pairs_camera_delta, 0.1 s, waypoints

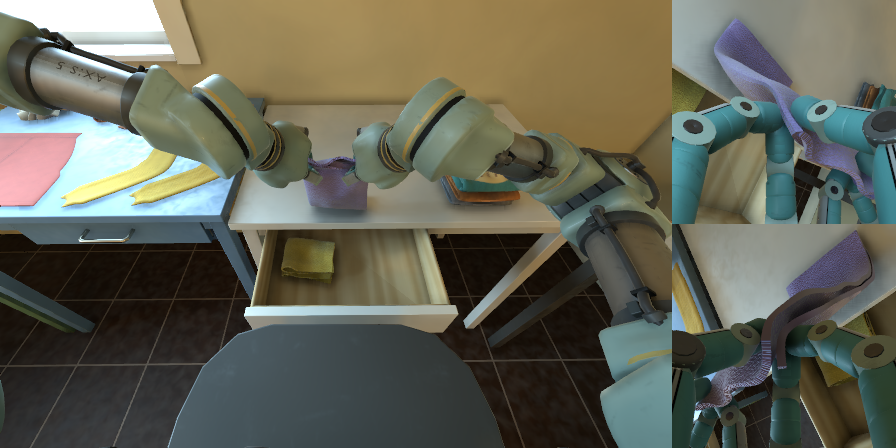R 44 -106 491, -24 -7 97, 17 98 11, 5, tips 0 -14 146, 7 5 143, -7 6 143. L -55 -107 491, 25 -7 97, 17 -98 -11, 3, tips 0 13 145, 6 -5 143, -5 -6 142. Base. Head 0 49. Camera 1296, 0 -66 -75

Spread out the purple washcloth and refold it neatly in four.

R: position x=+0 y=-3 z=-13 rotation rx=+1.7 ry=+0.1 rz=+0.0 grip=-5 thumb thumb_x=+0 thumb_y=+12 thumb_z=-6 index index_x=-9 index_y=-6 index_z=-6 middle middle_x=+9 middle_y=-7 middle_z=-6 | L: position x=+0 y=-4 z=-13 rotation rx=-1.7 ry=+0.0 rz=+0.1 grip=-3 thumb thumb_x=+0 thumb_y=-9 thumb_z=-4 index index_x=-9 index_y=+6 index_z=-6 middle middle_x=+6 middle_y=+6 middle_z=-5 | base forward=+0 left=+1 turn_left=+0.0 | head pan=-0.2 tilt=+0.0
